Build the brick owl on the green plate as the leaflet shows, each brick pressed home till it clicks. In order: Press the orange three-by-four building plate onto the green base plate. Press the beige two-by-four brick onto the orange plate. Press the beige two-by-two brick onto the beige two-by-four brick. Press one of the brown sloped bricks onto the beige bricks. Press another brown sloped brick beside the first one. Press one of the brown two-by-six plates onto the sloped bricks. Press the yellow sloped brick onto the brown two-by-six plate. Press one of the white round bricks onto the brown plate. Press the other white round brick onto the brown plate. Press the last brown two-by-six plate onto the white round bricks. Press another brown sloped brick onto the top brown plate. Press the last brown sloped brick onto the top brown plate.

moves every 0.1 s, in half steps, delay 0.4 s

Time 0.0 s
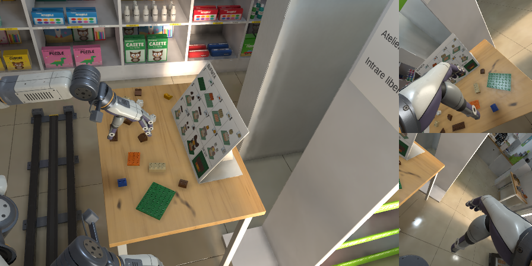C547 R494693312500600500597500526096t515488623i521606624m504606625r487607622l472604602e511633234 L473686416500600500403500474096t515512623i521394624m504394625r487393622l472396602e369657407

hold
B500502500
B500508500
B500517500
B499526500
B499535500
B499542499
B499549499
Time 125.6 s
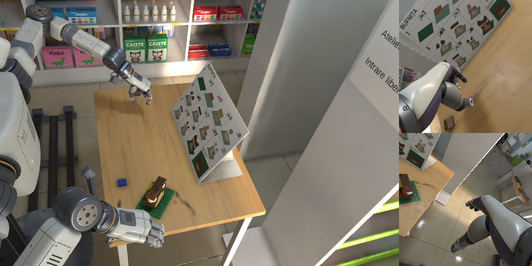C547 R487693338500600500597500525096t515488623i521606624m504606625r487607622l472604602e423675265 L467739522500600500400500500026t515482624i515425626m506457574r490460566l479461559e364673541

L487522570502494499500
L492520540503496501500
L497520520
hold
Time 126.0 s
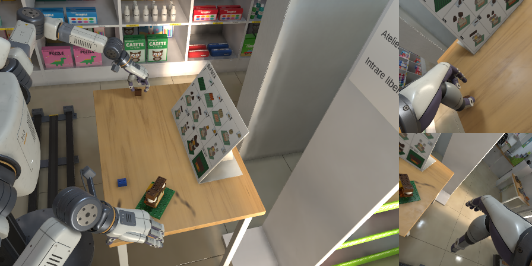C547 R487693338500600500597500525096t515488623i521606624m504606625r487607622l472604602e423675265 L462744545500600499400500494026t515482624i515425626m506457574r490460566l479461559e359675540

hold
L500500500
hold
L500502500
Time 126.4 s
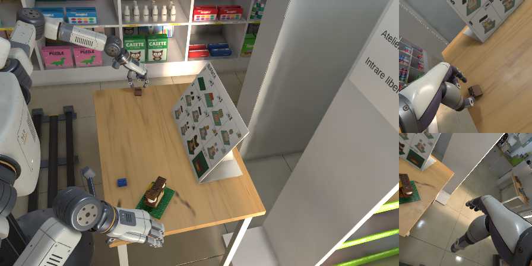C547 R487693338500600500597500525096t515488623i521606624m504606625r487607622l472604602e423675265 L461748551500600500400500492026t515482624i515425626m506457574r490460566l479461559e360676540

L501514497
L501528497
L499532498
L500526500
L500514500
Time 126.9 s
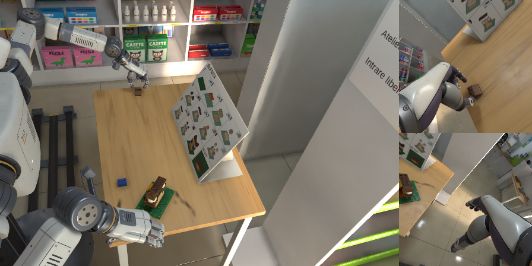C547 R487693338500600500597500525096t515488623i521606624m504606625r487607622l472604602e423675265 L461749551500600500400500492026t515482624i515425626m506457574r490460566l479461559e360676540

hold
L499500498
hold
Lt500495500i500506500
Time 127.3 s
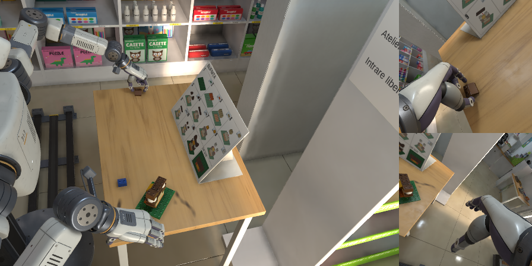C547 R487693338500600500597500525096t515488623i521606624m504606625r487607622l472604602e423675265 L461754551500600500400500492026t515482624i515425626m506457574r490460566l479461559e362676540

hold
Li500506500
Lt500496500i500506500
Lt500496500i500506500
Li500506500
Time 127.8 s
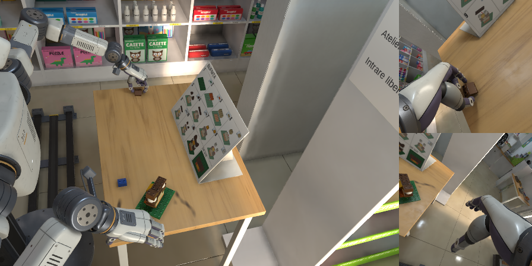C547 R487693338500600500597500525096t515488623i521606624m504606625r487607622l472604602e423675265 L461755550500600500400500492020t515478624i515429626m506457574r490460566l479461559e362676540

Lt500496499i501506498
Lt501488497i502513496m500500498r500500498l500499498
Lt501480494i503519493m500500497r500500497l501500497
Lt502478494i503519494
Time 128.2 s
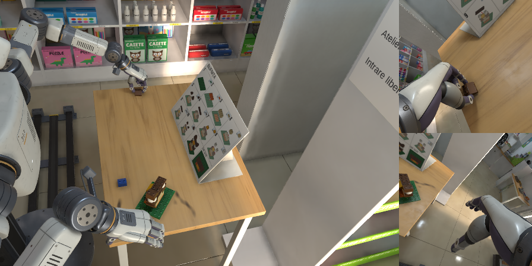C547 R487693338500600500597500525096t515488623i521606624m504606625r487607622l472604602e423675265 L461754550500600500400500492017t515476625i515433626m506457574r490460566l479461559e362676540

L500498500i503520494m500500497r500500497l501500498
L502488495m500500497r500500497l500500498
L505476484500502500500m500500497l500500498
L514470452500506500500m500500497r500500497l500500498
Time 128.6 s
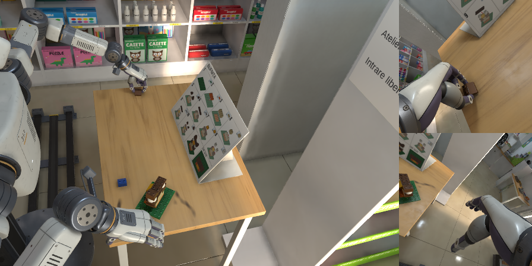C547 R487693338500600500597500525096t515488623i521606624m504606625r487607622l472604602e423675265 L461754550500600500400500492015t515475624i515434625m506457571r490460563l479461557e362676540

L522470421500508500500
L531472394500510500500m500500497r500499497l500499498
L535470376500512500500
L535472372500514500500m500500497l500499498e547486503
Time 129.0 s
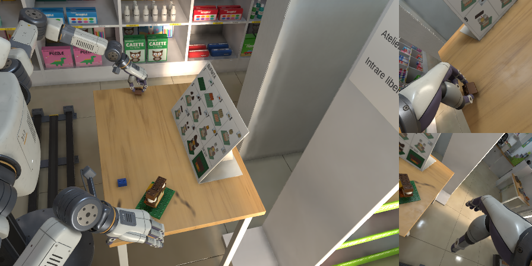C547 R487693338500600500597500525096t515488623i521606624m504606625r487607622l472604602e423675265 L462751546500600500400500494015t515475624i516434626m506457568r490460560l479461554e361676540

L535474372498514501500m500499498r499499499e562482502
L537474371498514501500e572478501
L535476372500512500500e581478496
L536476369499512498500m500499499r500499499l500499499e590476492
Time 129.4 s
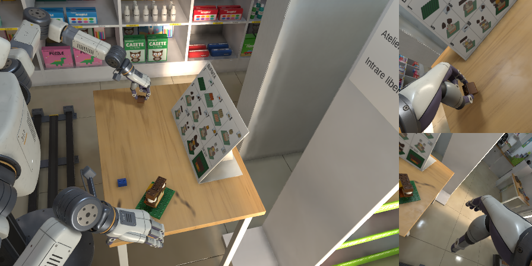C547 R487693338500600500597500525096t515488623i521606624m504606625r487607622l472604602e423674265 L469744522500600501400500502015t515475624i516434625m506457565r491459557l479460552e367674541

L534476370497512499500e599478482
L537478371498514501500
L536480373500514500500
L537478371500512500500
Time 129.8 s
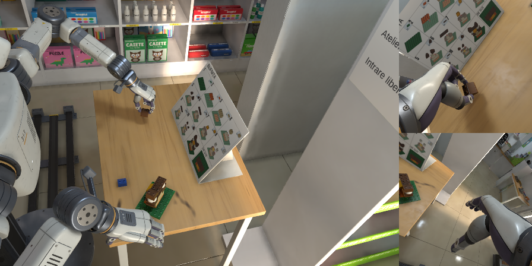C547 R487693338500600500597500525096t515488623i521606624m504606625r487607622l472604602e423674265 L477739495500600501401500511015t515475624i516434625m506456563r490458557l478459551e384669540

L534478370500512500500e612478447
L536478369499514498500e609478437
L535480372499514498500e603484429
L537482371500512500500e600484419
